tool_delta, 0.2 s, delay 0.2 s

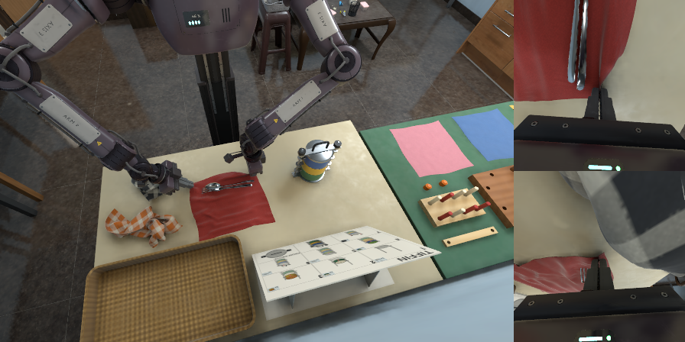R -249 823 423, 56 82 14, -25 1 97, 1. L -9 829 480, 0 100 0, -24 0 97, 2. Base. Camera 844, 1 86 51, 100 -1 0

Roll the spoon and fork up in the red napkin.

R493493494500514501499 L500496490500500500498
